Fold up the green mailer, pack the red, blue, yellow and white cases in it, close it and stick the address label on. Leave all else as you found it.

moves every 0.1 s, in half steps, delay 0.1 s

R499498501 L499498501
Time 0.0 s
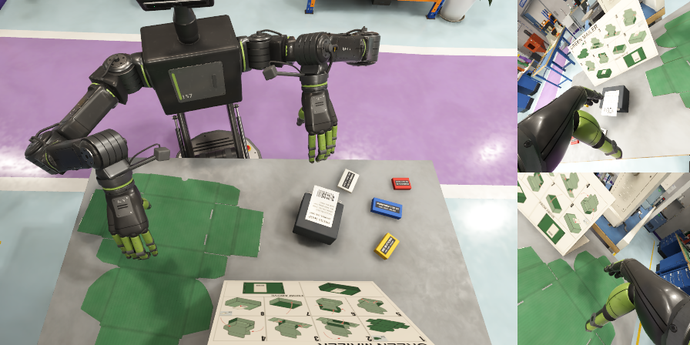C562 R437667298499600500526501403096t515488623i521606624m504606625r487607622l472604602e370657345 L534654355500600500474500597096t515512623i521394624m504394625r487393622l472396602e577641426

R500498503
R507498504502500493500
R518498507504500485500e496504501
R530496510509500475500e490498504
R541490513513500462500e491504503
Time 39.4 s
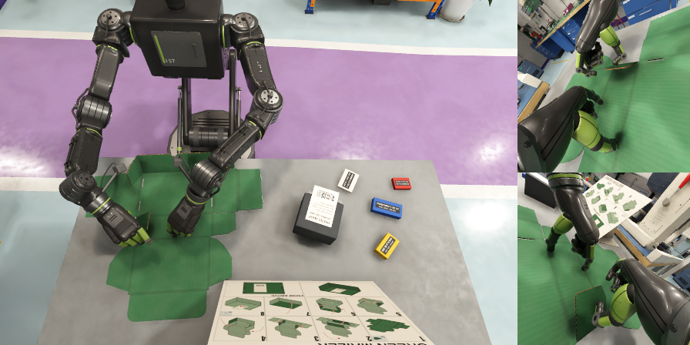C562 R418705306523597490571476433028t516517606i516577608m506544575r490540566l479539560e372679396 L449710314500600500567500574054t514501624i515407625m507457575r490460566l479461560e508667394

R436436506498498518500e469452497 Lt501503500
R438436513501498510500e463456500 L503504506501498499500t501491500i501507497
R425458529499500501500 L496476518500492500500t500485494i501515483
R415484544494500494500 L488444534496488501500t500484489i501515484
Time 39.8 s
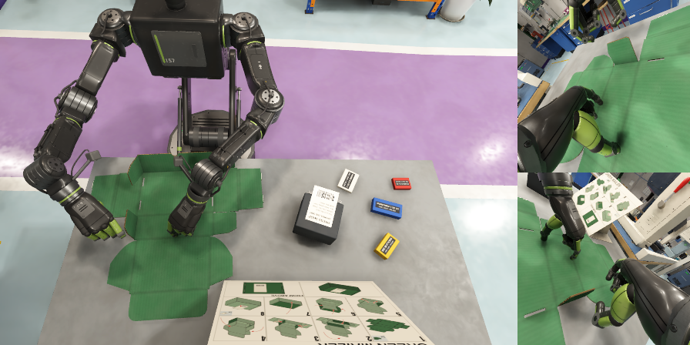C562 R403693307512599489573483434029t516517607i516577608m506544575r490540566l479539560e364671396 L449710315500600500566500575053t515502623i515412622m507457575r490460566l479461560e508667394

R409500555492500491500 L479428553494480503500t501486485i501509489e541460510
R414506561493500493500 L472436572493474504500t501487489i501510497
R426518567497500494500 L469444577493470504500t501486494i501511500
R438528571 L469450575494470506500t501490498i501505500
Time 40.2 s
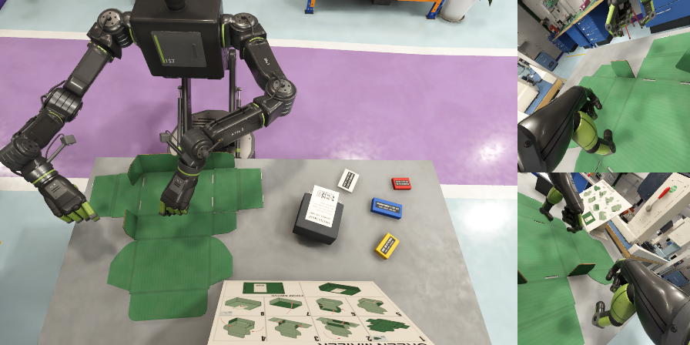C562 R384693319517597483572476435029t516517607i516577608m506544575r490540566l479539560e344682405 L444697327498600494553506585025t516482608i517429608m507457575r490460566l479461560e517660397

R441536574 L471466573496468504500t500496499i500502499
R442538576500500500500 L472484575497468503500t500495498i501507497m500500497r500500498l500500498
R442536576 L471496576499468501500t500501500i500502500m499500500r499500500l501500500e480480494
R448532570 L471500576499468501500t501498500r500500501l501500500
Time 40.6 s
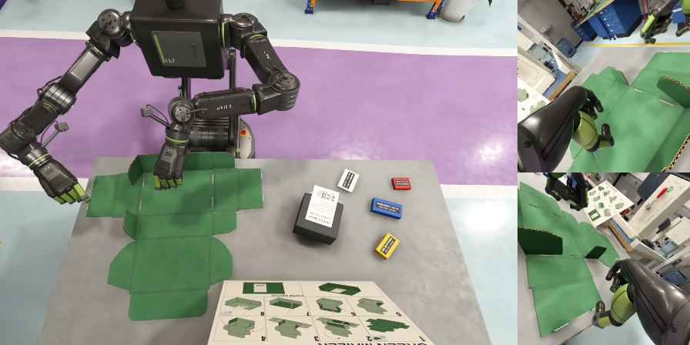C562 R371701335518597483572475435029t516517607i516577608m506544575r490540566l479539560e329691420 L437691343497599490531511594012t516473606i518436606m507457573r490460565l479461559e519655398

R470518543 L471502576497468500500t500498500i500502500m500500501r500500501
R490506515 L472504575499468499500t501491497i502508496m500500497r500500497l500500498
R501500501 L474504573500466500500t500499500i500499500m500499500r500501500l499500500
L475502569499468501500t500502501m500500501r500500501l500500501e438484488
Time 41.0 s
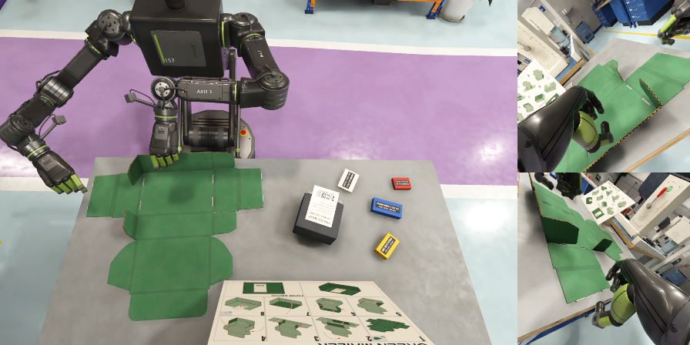C562 R365705343518597483572475435029t516517607i516577608m506544575r490540566l479539560e321694431 L431691359499599487507513599005t517469605i519440605m506457572r490460564l479461558e511652395

L485500545499482499500e458486494
L496500518500494497500e483496497
hold
L501498501501500501500
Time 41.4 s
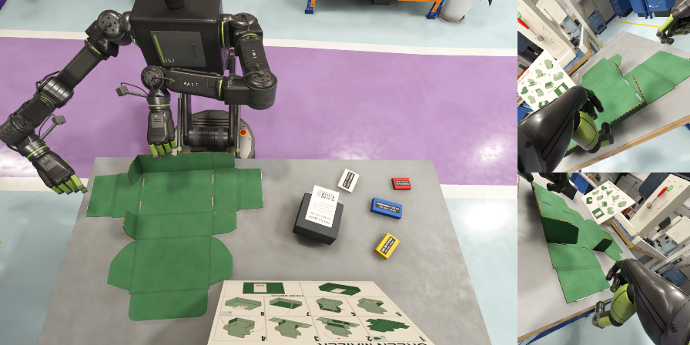C562 R365705343518597484572475435029t516517607i516577608m506544575r490540566l479539560e321694430 L428692367501599485495515599012t517472606i518434607m506457574r490460566l479461560e503650394

L501498501
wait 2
L501498501
R500498503
hold
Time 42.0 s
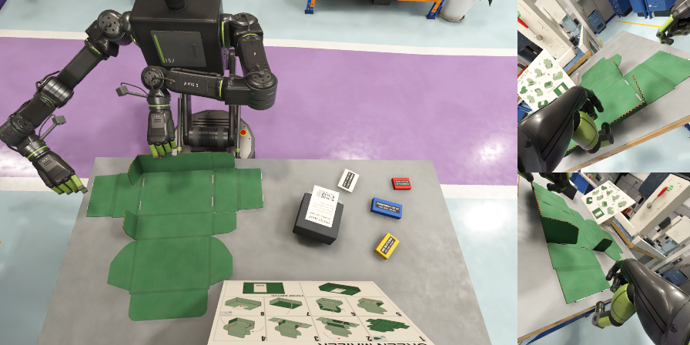C562 R365705343518597484572475435029t516517607i516577608m506544575r490540566l479539560e321694430 L428692367501599486495514599012t517472606i518434607m506457574r490460566l479461560e503650394

hold
hold
R507514504 L506518503500498500500
R511534509 L510536504
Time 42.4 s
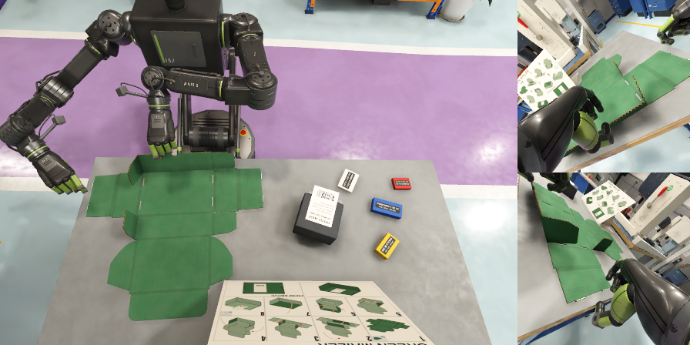C562 R365706343518597484572475435029t516517607i516577608m506544575r490540566l479539560e321694431 L428692366501599486495514599012t517472606i518434607m506457574r490460566l479461560e503650394

R514542509500498500500 L508542500500498500500
R511536509 L506538494
R508520506500498500500 L503524497
R503504503
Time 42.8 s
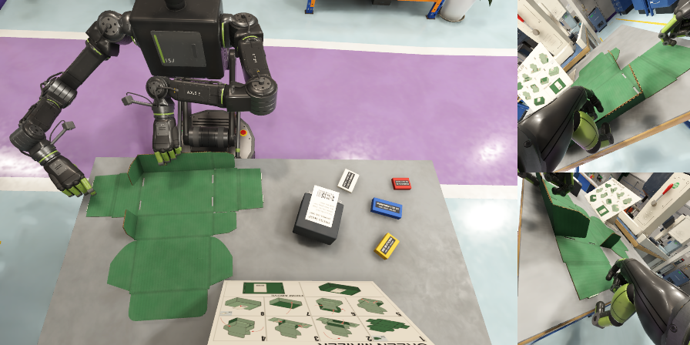C562 R368714345519597484573475436029t516517607i516577608m506544575r490540566l479539560e322698433 L429701366501599486494514599012t517472606i518434607m506457574r490460566l479461560e504655393

hold
Lt500495500i500505500
hold
R501498501 Li500505500
Li500505500
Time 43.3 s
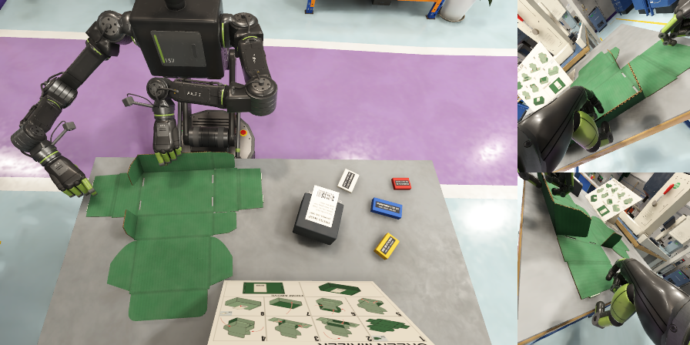C562 R368715345519597484573475436029t516517607i516577608m506544575r490540566l479539560e322698434 L429701366501599486494514599006t517469606i518438608m506457574r490460566l479461560e504656393

Lt500499500i500505500
Lt500498500i500505500
Lt501497500i501505500
Lt501497500i501505500
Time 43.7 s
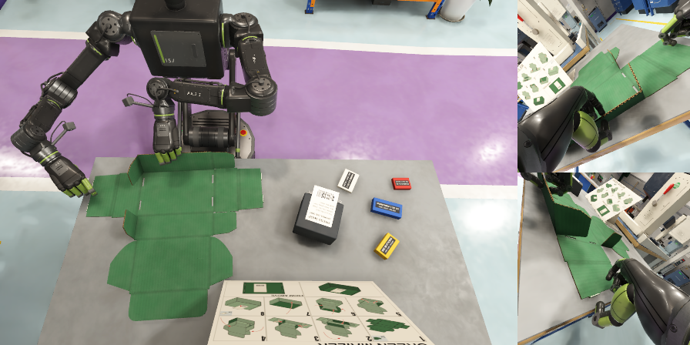C562 R368715345519597484573475436029t516517607i516577608m506544575r490540566l479539560e322698434 L429701366501599486494514599000t517466606i519444608m506457574r490460566l479461560e504656393

Lt500497500i500505500
Lt500497500i500501500
Lt500496497i501505497m500500499r500500499l500500499
Lt501490493i502510493m500500497r500500497l500500497
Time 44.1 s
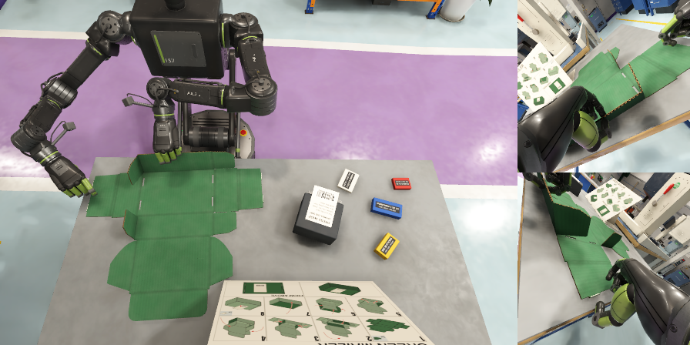C562 R368715345519597484573475436029t516517607i516577608m506544575r490540566l479539560e322698434 L429701366501599486494514599000t518464607i519447609m506457574r490460566l479461560e504656393

L503498500t502486490i503515489l501500497
L503496494t502486491i503514490m500500497r500500497
L503492486t501485492i502514491m500500497r500500497l501499497
L503480483m500500497r500500497
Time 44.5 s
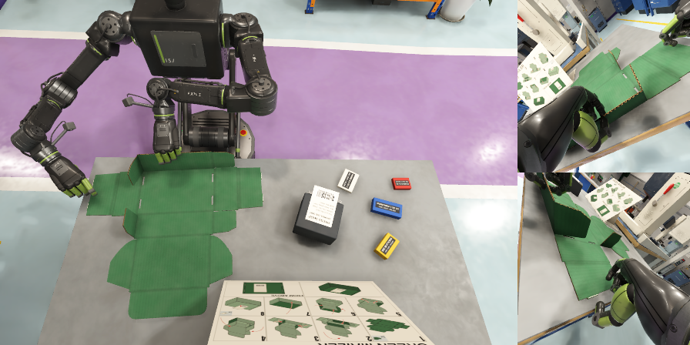C562 R368715345519597484573475436029t516517607i516577608m506544575r490540566l479539560e322698434 L429701365501599486494514599000t518462605i519448607m506457570r490460563l479461557e504656393

L503468483i503514490m500500497r500500497l500500498
L503462492m500500497r500500497l500500498
R504496501 L501464499
R520496503 L501478501t502487492m500500497r500499498l500499498
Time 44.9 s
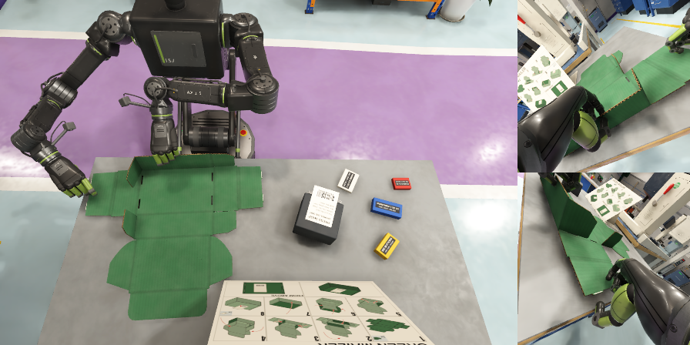C562 R368715344519597484573475436029t516517607i516577608m506544575r490540566l479539560e322698434 L430696362501599486494514599000t518462606i519448608m506457567r490460559l479460554e504653393

R537498503
R544498505
R542498503 L503500503m500499499r499499499l500499499
R528496503 L501514507e500500500
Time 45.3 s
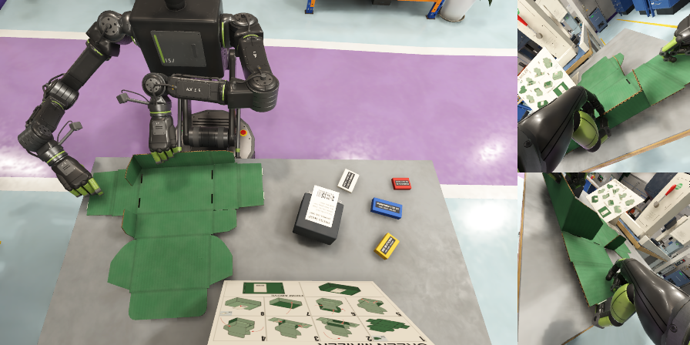C562 R375715345519597484573476436029t516516607i516577608m506544575r490540566l479539560e324700432 L430693362501599486494514599000t518462606i519448608m506457564r490459557l479459552e504652394

R514494503 L501530513
R508488503 L497538517i503515489m500499499r500499499
R508480503e497488494 L497536517
R514468503t502500500 L500522511
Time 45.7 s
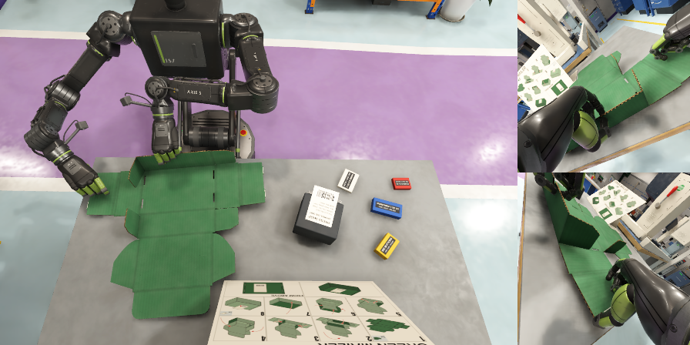C562 R377713345519597484573476436029t515516607i516577608m506544575r490540566l479539560e324699431 L429700364501599486493514599000t518462606i519448608m506455563r490458556l478458551e504655393

R517456503
R525450503
R535448505t503501500
R545448503
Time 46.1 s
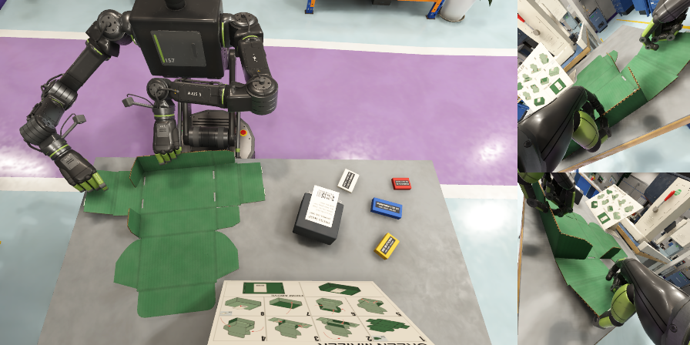C562 R380705345519597484573476436029t515516607i516577608m506544575r490540566l479539560e324696428 L429701365501599485493515599000t518462605i519448608m506455562r490458556l478458551e504655393

R542450503t503501500
R499466501
R452484499
R425492498t501501499
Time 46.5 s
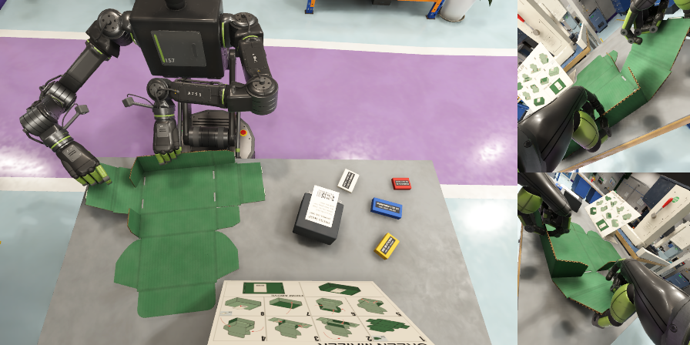C562 R384696345518597484573476436029t517517607i516577608m506544575r490540566l479539560e325692425 L429701365501599485494515599000t518462605i519448608m506455562r490458556l478458551e504655393

R428494498 Lt501490495i502511493
R456494498 Lt500496499i500504498
R486496500t499499500 Lt500501500i500499500
Rt498499500 Lt500503500i500497500
